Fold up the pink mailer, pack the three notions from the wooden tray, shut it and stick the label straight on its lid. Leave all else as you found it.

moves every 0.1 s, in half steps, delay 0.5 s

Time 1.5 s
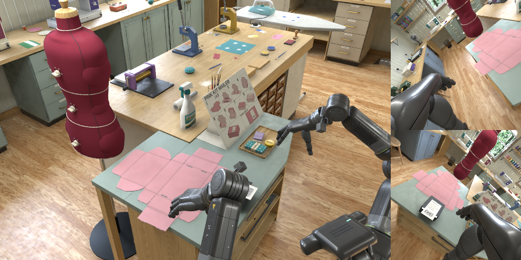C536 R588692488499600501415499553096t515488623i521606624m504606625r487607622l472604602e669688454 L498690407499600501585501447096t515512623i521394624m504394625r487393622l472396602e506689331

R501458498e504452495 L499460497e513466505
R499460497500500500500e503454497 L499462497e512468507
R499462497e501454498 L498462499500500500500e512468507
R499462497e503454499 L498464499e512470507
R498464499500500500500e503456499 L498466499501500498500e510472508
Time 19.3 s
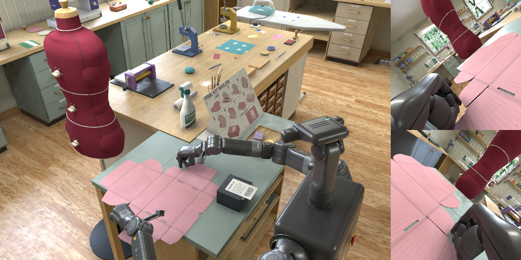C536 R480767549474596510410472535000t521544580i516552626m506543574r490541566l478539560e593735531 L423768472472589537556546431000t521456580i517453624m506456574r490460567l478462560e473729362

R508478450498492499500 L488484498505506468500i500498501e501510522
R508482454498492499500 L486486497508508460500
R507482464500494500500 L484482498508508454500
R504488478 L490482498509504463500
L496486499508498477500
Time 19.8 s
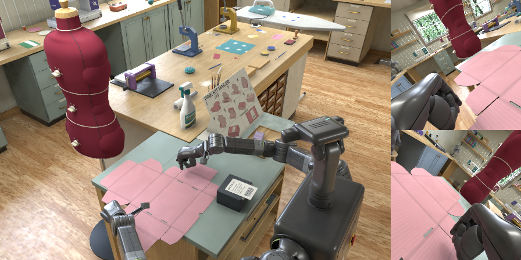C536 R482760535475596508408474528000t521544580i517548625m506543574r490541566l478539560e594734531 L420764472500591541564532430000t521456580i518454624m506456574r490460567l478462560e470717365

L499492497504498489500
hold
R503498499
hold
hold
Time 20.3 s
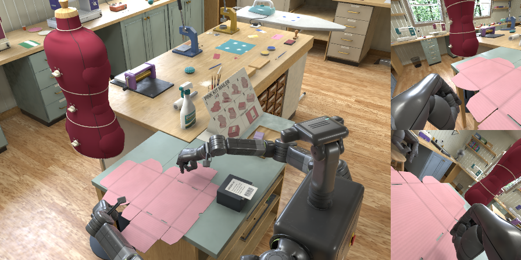C536 R483757527475597507407474524000t521544580i518548625m506543574r490541566l478539560e594734531 L417760471531583547569515429000t521456580i518452625m506456574r490460567l478462560e471721374

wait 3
R504498501
hold
hold
R501498498
Re499486504
Re502468513
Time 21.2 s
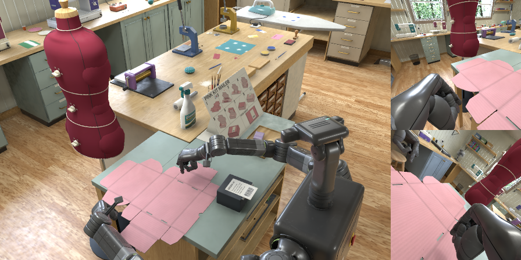C536 R483757527475597507407474524000t521544580i518548625m506543574r490541566l478539560e594734532 L417760471532582547569514429000t521456580i518452625m506456574r490460567l478462560e471721374

R502496501500500500500e503458516
Re501456515
Re502454513
Re500454511
Re499458508
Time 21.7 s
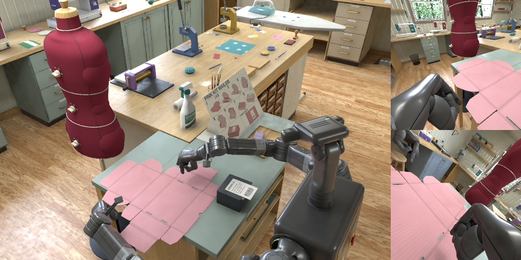C536 R483757527475597507407474524000t521544580i518548625m506543574r490541566l478539560e595730533 L417760471532582547569514429000t521456580i518452625m506456574r490460567l478462560e471721374

hold
hold
hold
hold
L503496497500498500500
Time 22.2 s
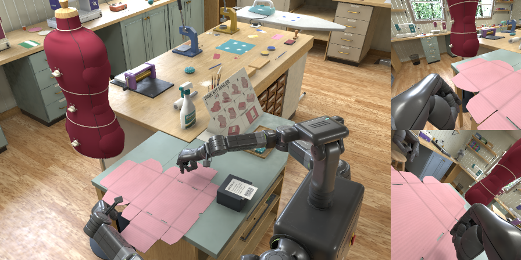C536 R483757527475597507406474524000t521544580i518548625m506543574r490541566l478539560e595718536 L417760471532582547569514429000t521456580i518452625m506456574r490460567l478462560e471721374

R499498496 L500498494 B500500498
R495498492500498500500 L498498489 B500500496
R491498490500496500500 L497498484500498500500 B500500494
R488496487500496500500 L497496480502496501500 B500500492
R485496484500496500500 L494498475502496501500 B499500490
R481498482500496500500 L492498469500496500500 B499501488
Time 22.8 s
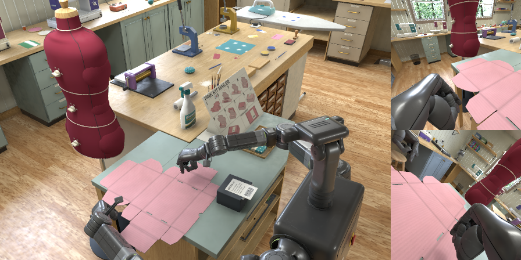C536 R483757527475597506407474524000t521544580i518548625m506543574r490541566l478539560e595718536 L417760471532582548570514429000t521456580i518452625m506456574r490460567l478462560e471721374

R480498480500494500500 L491496467500494500500 B499501486
R477496477500494500500 L490496462500494500500 B500500485
R475498476500494500500e471496492 L489498460500494500500 B500500483
R473498475499492502500e469494491 L488498457500492500500 B499501482
R470498470501492503500 L487498453500492500500 B499501480
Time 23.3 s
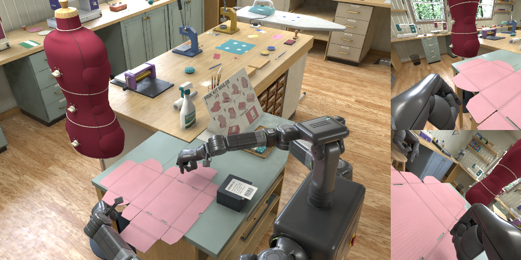C536 R483757527475597506406475524000t521544580i518548625m506543574r490541566l478539560e595718535 L417760471532582548569514429000t521456580i518452625m506456574r490460567l478462560e470721372

R469496468502492501500 L485496448500492500500e501490462 B499501479
R467498469500492500500 L485496448500492500500 B499501479
R465498468500492500500 L485496448500490500500 B499500478
R465498466500490500500 L486498446500490500500 B499500477
R465496466499490502500 L484496445500492500500 B499501476
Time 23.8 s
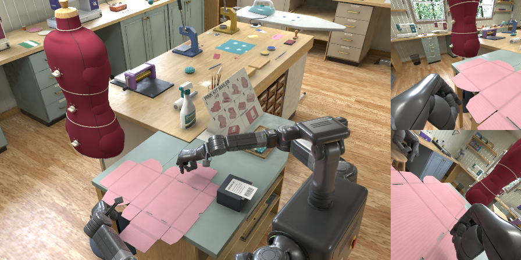C536 R483757527475597506406474524000t521544580i518548625m506543574r490541566l478539560e596717532 L417760471532582548570514430000t521456580i518452625m506456574r490460567l478462560e467721370

R464496466499490502500 L484496443500492500500 B499501476
R462498463500490500500 L482498443500490500500 B499501477
R464498466500490500500 L482496445499490502500 B499501477
R465496466500492500500 L484496445500492500500 B499501477
R467496469501492503500e463494485 L487498447500492500500 B499500477
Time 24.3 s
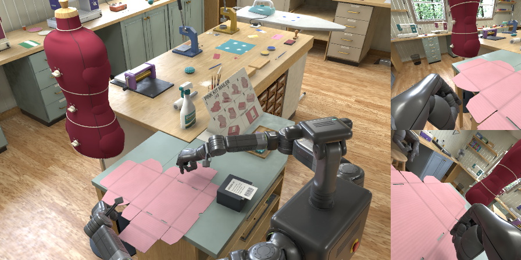C536 R483757527475597506406474524000t521544580i518548625m506543574r490541566l478539560e597717527 L417760471532582548570514430000t521456580i518452625m506456574r490460567l478462560e465719368

R468498469499492502500 L487498448500490500500 B499500478
R468498469500492500500 L487496448498492499500 B499501478
R468498469500492500500 L486496450500492500500 B499501479
R470498470500492500500 L485496452500492500500 B499501480
R473498473500492500500 L488498457500494500500e503484474 B500501482
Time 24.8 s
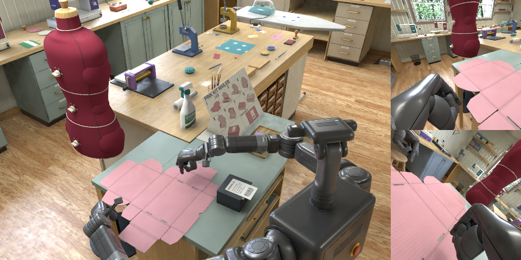C536 R482757527475597506406474524000t521544580i518548625m506543574r490541566l478539560e597717521 L417760471532582548570515430000t521456580i518452625m506456574r490460567l478462560e463718366

R477496477501492503500 L490496462500494500500e505486474 B500500484
R478498479501494503500 L489496464500494500500 B499500485
R482498481500496500500 L493498468500494500500 B499500486
R484496479500496500500 L493496472 B500500488
R486496484500496500500 L494496476500496500500 B500501490
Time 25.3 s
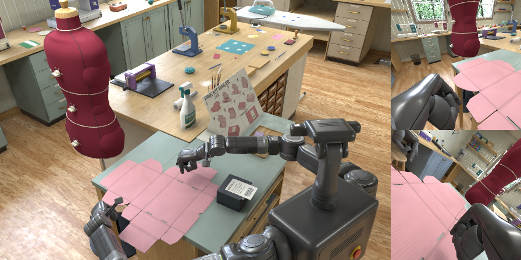C536 R483757527476597506406475524000t521544580i518548625m506543574r490541566l478539560e596717516 L417760471532582548569514429000t521456580i518452625m506456574r490460567l478462560e461715366

R491500490500496500500 L496498482 B499501492
R493498491 L497498484500498500500 B499500494
R498496493 L502496490 B500500497
R501496498 L503494497
hold
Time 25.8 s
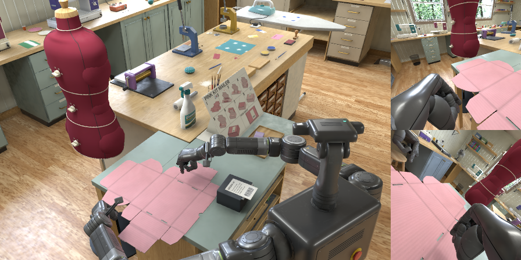C536 R483757527475597506406474524000t521544580i518548625m506543574r490541566l478539560e596717512 L417760471532582548569514429000t521456580i518452625m506456574r490460567l478462560e460713366

hold
hold
R500512458503502510500 L481506510516486485500
R498528418505502517500 L458520523531474468500
R495536401506502519500 L454534528535470462500
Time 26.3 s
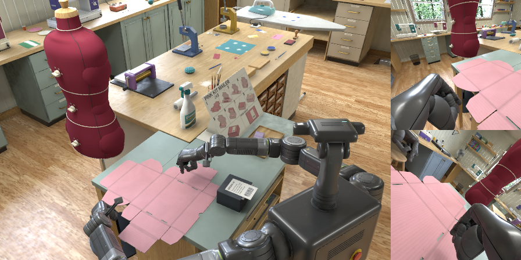C536 R483757527475597506406474524000t521544580i518548625m506543574r490541566l478539560e596717511 L417760471532582548569514429000t521456580i518452625m506456574r490460567l478462560e460713365

R493532406505502521500 L459536530537468462500
R497522425503502516500 L472544530537468462500e520592539
R501516451502502511500 L487552531534470465500e533602539
R500522477 L502552537521480478500e531584545
R501532492 L512540545507492492500e521552552
